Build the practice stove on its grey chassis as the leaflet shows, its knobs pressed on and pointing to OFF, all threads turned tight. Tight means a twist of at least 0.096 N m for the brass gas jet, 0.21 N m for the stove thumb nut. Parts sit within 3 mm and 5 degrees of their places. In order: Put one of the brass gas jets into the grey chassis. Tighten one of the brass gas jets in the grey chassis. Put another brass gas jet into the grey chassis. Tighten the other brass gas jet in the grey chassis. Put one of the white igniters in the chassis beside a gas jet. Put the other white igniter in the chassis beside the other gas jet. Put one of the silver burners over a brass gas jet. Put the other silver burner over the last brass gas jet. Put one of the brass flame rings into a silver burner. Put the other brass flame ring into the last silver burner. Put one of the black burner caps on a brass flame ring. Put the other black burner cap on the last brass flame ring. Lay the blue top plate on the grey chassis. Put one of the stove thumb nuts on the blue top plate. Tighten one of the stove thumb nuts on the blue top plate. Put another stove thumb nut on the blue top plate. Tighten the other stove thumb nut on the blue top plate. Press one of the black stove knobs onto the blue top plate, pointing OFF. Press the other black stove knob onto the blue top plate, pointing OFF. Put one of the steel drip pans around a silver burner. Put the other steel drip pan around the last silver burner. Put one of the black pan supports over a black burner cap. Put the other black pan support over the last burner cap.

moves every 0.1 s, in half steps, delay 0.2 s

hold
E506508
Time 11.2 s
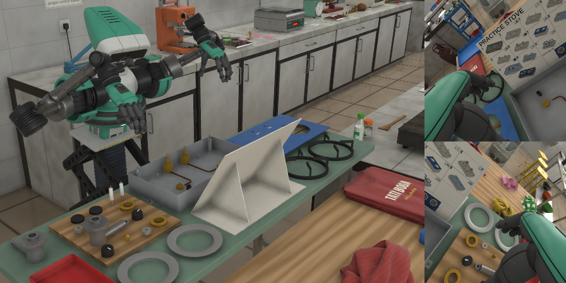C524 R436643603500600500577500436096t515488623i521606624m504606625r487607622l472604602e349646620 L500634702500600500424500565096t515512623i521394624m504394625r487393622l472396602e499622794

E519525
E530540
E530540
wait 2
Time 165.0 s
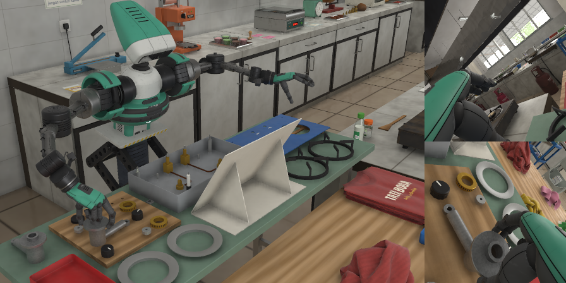C524 R415700550500600500600500491071t515504624i524590625m506589625r490540566l478539559e369651629 L597668756568571481432571519096t515512623i521394624m504394625r487393622l472396602e503656843

Rt501521499i499494500m500492499
Ri499492500m500491499r500500497l501501497
Rt501519499i499490500m500489499r500500497
Rr500500497l500500498
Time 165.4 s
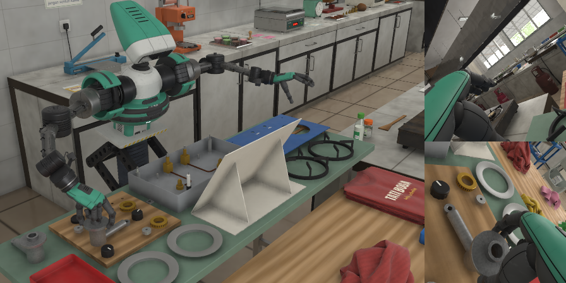C524 R415700550500600500600500491068t515507624i524590625m506589625r490540564l479540558e369651629 L597668756568571481432571519096t515512623i521394624m504394625r487393622l472396602e503656843

Rr500500497l500500498
Rr500500497l500500498
hold
Rt500519499r500501498l500501498
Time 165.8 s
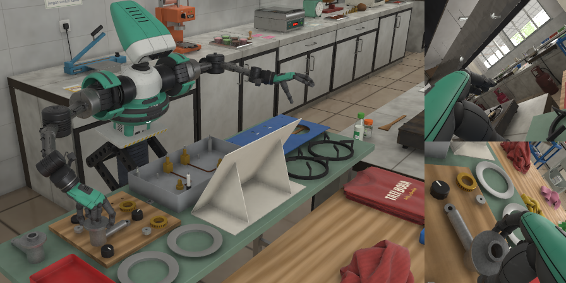C524 R415700550500600500600500491067t515507624i524589625m506589625r490540560l479540555e369651629 L597668756568571481432571519096t515512623i521394624m504394625r487393622l472396602e503656843

hold
hold
R498482501502498499500r499501498l500501498
R501464504502496499500
R511448519499490498500
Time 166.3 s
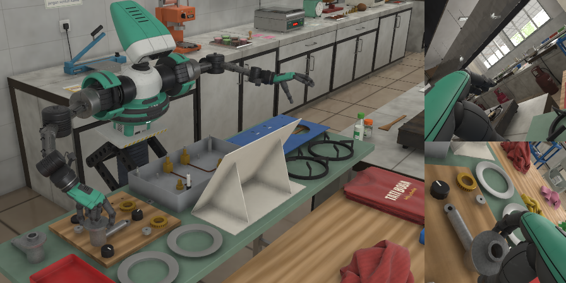C524 R415700550500600500600500491067t515507624i524589625m506589625r490541558l478541552e369651629 L597668756568571481432571519096t515512623i521394624m504394625r487393622l472396602e503656843

R522438539499482498500r500502499
R532440562500476500500
R542450580500474500500e455490517
R548464591500474500500e458494515
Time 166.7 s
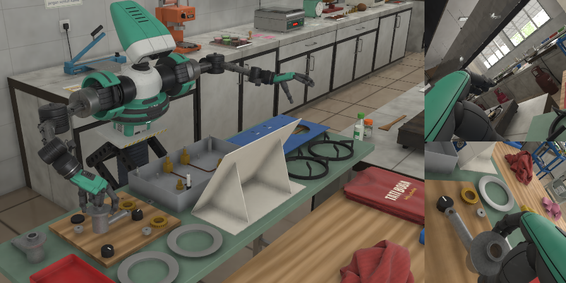C524 R418689556500600499600500501067t515507624i524589625m506589625r490543556l478542551e367649629 L597668756568571481432571519096t515512623i521394624m504394625r487393622l472396602e503656843

R550472596502474499500e465500514
R551480598503472500500e475502511
R554484598502472499500
R554488598502472499500
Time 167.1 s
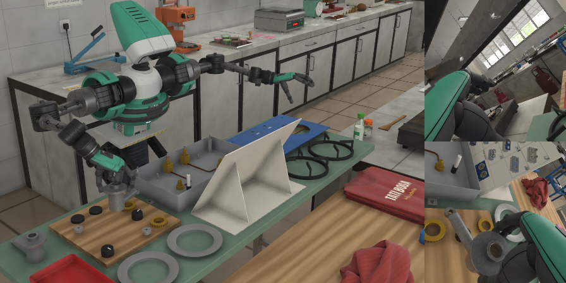C524 R428682575500600499598500520067t515507624i524589625m506589625r490543555l478542551e358648633 L597668756568571481432571519096t515512623i521394624m504394625r487393622l472396602e503656843

R554488598502474499500
R556490597503472500500
R557490596503472500500
R557490596502472499500
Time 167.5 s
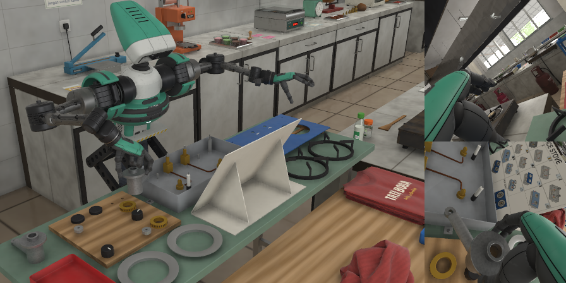C524 R439680595500600499592500539067t515507624i524589625m506589625r490543555l478542551e355648634 L597668756568571481432571519096t515512623i521394624m504394625r487393622l472396602e503656843

R557488596502474499500
R557490596502474499500e528486487
R557490593502474499500e532480486
R557488593502472499500
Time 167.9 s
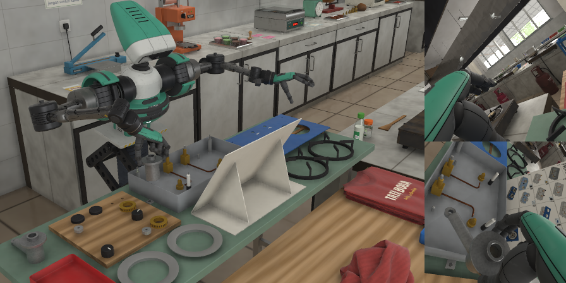C524 R451678615500600499583501556067t515507624i524589625m506589625r490543555l478542551e358648633 L597668756568571481432571519096t515512623i521394624m504394625r487393622l472396602e503656843

R559490594500472500500
R560490593502472499500
R562490592502474499500
R563490590502474499500e576480488
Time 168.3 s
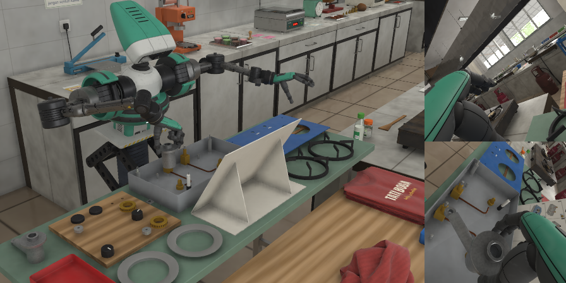C524 R463676635500600499570501572067t515507624i524589625m506589625r490543555l478542551e367644630 L597668756568571481432571519096t515512623i521394624m504394625r487393622l472396602e503656843

R565490589502474499500e580476493
R566492588500474500500e587478497
R568494587500472500500e593482502
R571498584502472499500e596488508
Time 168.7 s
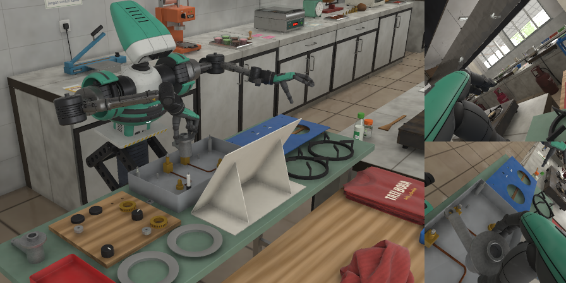C524 R477675654500600499554500584067t515507624i524589625m506589625r490543555l478542551e382640627 L597668756568571481432571519096t515512623i521394624m504394625r487393622l472396602e503656843

R573504580502474499500e602492516
R576512577502474499500e603498523
R577526569500474500500e604508530
R573540549499474498500e594514533
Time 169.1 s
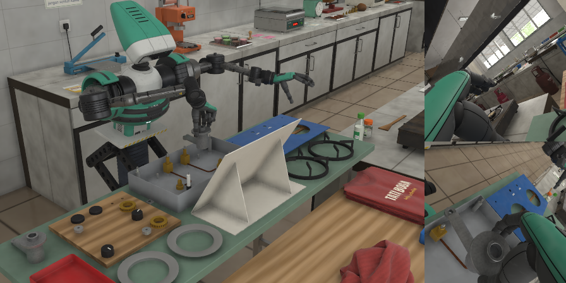C524 R490675669500600500539500592067t515507624i524589625m506589625r490543555l478542551e403637629 L598668756568571481432571519096t515512623i521394624m504394625r487393622l472396602e503656843

R563550528500478497500
R540552510502486499500
R518544500502492499500
R503524497
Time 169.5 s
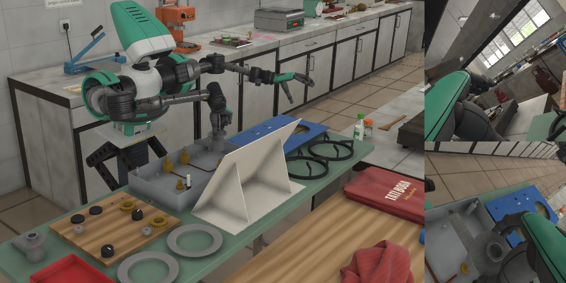C524 R505683680500600500521500598067t515507624i524589625m506589625r490543555l478542551e423640636 L598668756568571481432571519096t515512623i521394624m504394625r487393622l472396602e503656843

hold
hold
hold
R503510495499500508500
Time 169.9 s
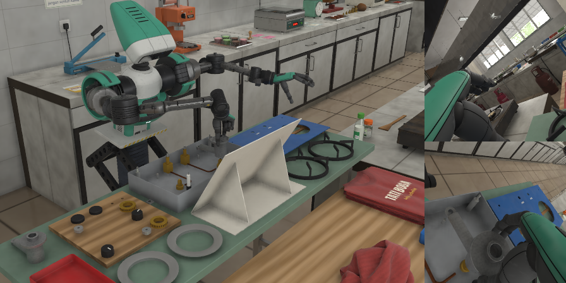C524 R508689680501600500518500598067t515507624i524589625m506589625r490543555l478542551e426643637 L597668756568571481432571519096t515512623i521394624m504394625r487393622l472396602e503656843

R505522490499498514500
R504526492499498511500
R502522496500500506500
R499512498500500503500
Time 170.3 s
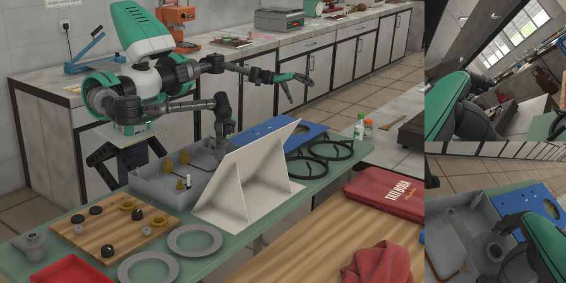C524 R508692679495600500517501599067t515507624i524589625m506589625r490543555l478542551e428644638 L598668756568571481432571519096t515512623i521394624m504394625r487393622l472396602e503656843

hold
R500498500
hold
hold
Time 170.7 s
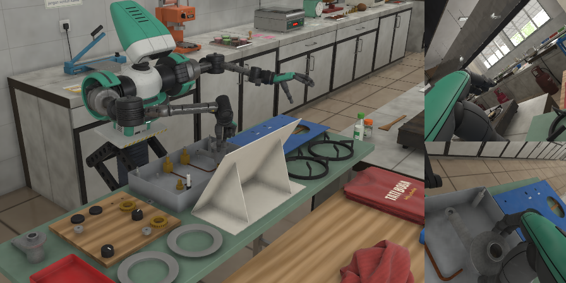C524 R508694678493600500517502599067t515507624i524589625m506589625r490543555l478542551e430646639 L597668756568571481432571519096t515512623i521394624m504394625r487393622l472396602e503656843

R500502503501500502500
R501506504501500504500
R503508503
R501506502
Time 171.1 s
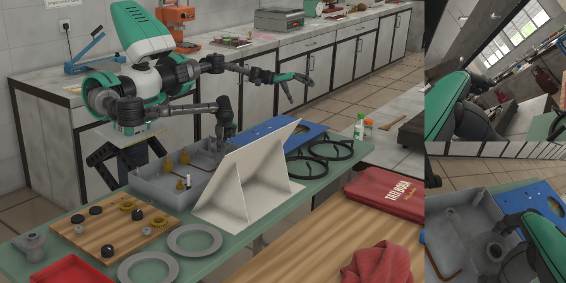C524 R508694679493600500517501599067t515507624i524589625m506589625r490543555l478542551e430646639 L598668756568571481432571519096t515512623i521394624m504394625r487393622l472396602e503656843

hold
R499502498
Re500496500
R503502500
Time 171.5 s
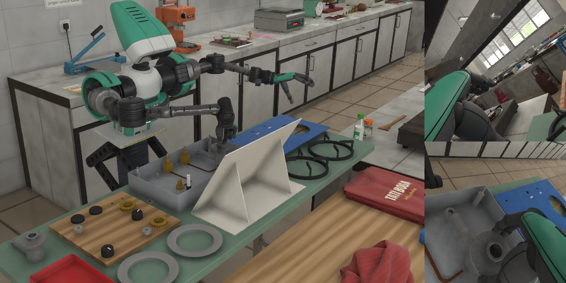C524 R509696679491600500517502599067t515507624i524589625m506589625r490543555l478542551e431647640 L598668756568571481432571519096t515512623i521394624m504394625r487393622l472396602e503656843

R501502502
R498502501
R497500500
hold
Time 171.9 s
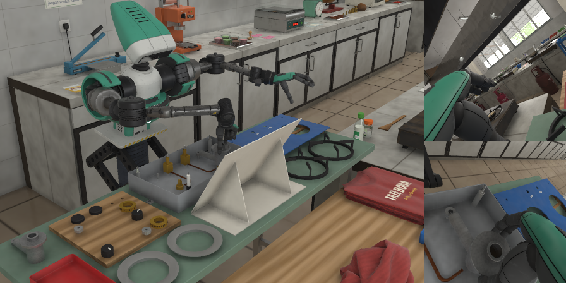C524 R509697679491600500517502599067t515507624i524589625m506589625r490543555l478542551e431647640 L598668756568571481432571519096t515512623i521394624m504394625r487393622l472396602e503656843

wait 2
R498508501
R498516501
R500520500
R502518499
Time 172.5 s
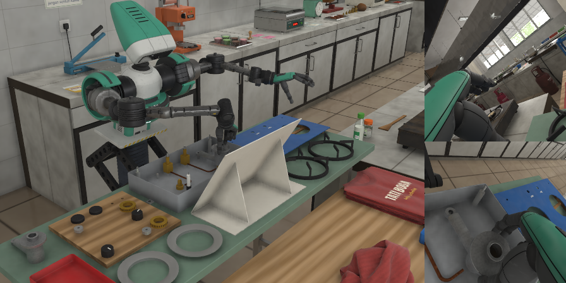C524 R509697679491600500517502599067t515507624i524589625m506589625r490543555l478542551e431647640 L598668756568571481432571519096t515512623i521394624m504394625r487393622l472396602e503656843

R500512500
Rt502519499i498490500m501490499
hold
hold
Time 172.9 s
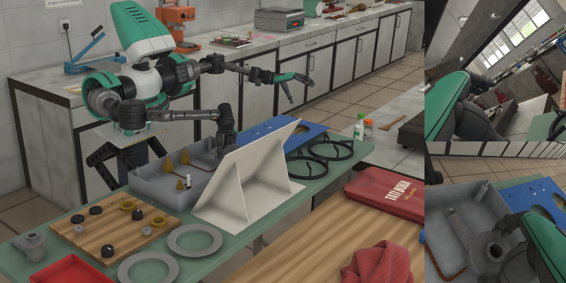C524 R509701679491600500517501599067t515507624i524589625m506588625r490543555l478542551e431649640 L598668756568571481432571519096t515512623i521394624m504394625r487393622l472396602e503656843

Rt500514499i499493500m500493499
Rt500505500i500498500m500498500
Rt500499500i500501500m500501500
Rt500499500i500502500m500502500
Rt500499500i500502500m500502500
Rt500498500i500502500m500502500
Rt500494500i500505500m500505500r500499501l500499501
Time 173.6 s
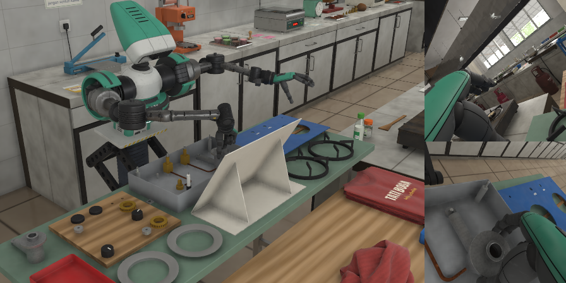C524 R509702679491600500517501599072t515504624i524591625m506590625r490543555l478542551e431649640 L598668756568571481432571519096t515512623i521394624m504394625r487393622l472396602e503656843

Rt500492500i500507500m500507500r500499502
Ri500505500r500499505l501498505
Rr500499504l501499504
Rr500499506l501499506
Rr500499505
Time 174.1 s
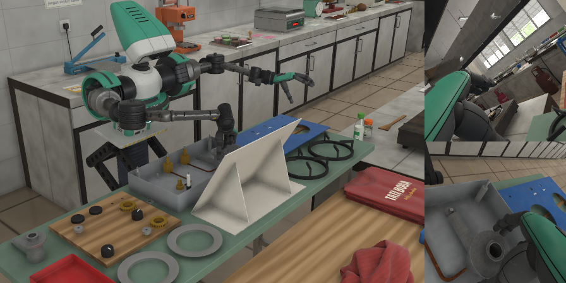C524 R509702679491600500517502599086t515496624i524598625m507597625r490542558l478540553e431649640 L598668756568571481432571519096t515512623i521394624m504394625r487393622l472396602e503656843

Rr500499504l500499503
Rr500500502
R500500500l500500501
R500498500t500498500i500502500m500503500r500500501
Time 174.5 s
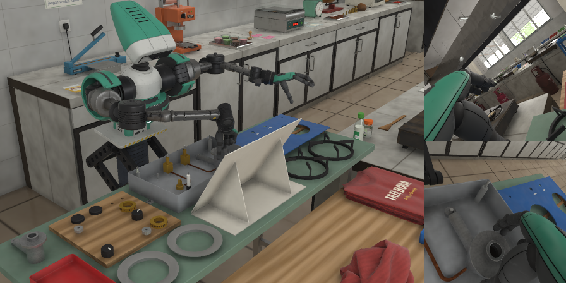C524 R509702679491600500517502599088t515495624i524598625m507598625r490540565l479539559e431649640 L598668756568571481432571519096t515512623i521394624m504394625r487393622l472396602e503656843

R500486500
R500470500e498482501
R498462501e498478501
R496462498e497478500
R484460484
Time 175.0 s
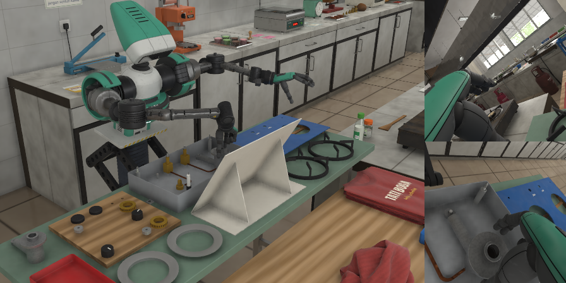C524 R509700679491600500517501599092t515494624i524600625m507600625r490540566l478539560e431648640 L598668756568571481432571519096t515512623i521394624m504394625r487393622l472396602e503656843

R470458468502500499500
R450464448
R432478432500500497500e429490463
R424490423
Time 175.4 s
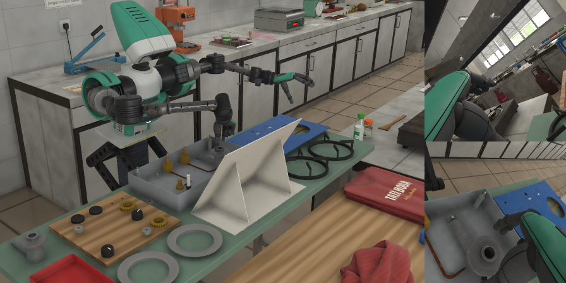C524 R506690676491600500517501599092t515493624i524600625m507600625r490540566l478539560e428644638 L598668756568571481432571519096t515512623i521394624m504394625r487393622l472396602e503656843

R423496421
R424504423500500500500
R426506421e425506480
R424506420e427502485
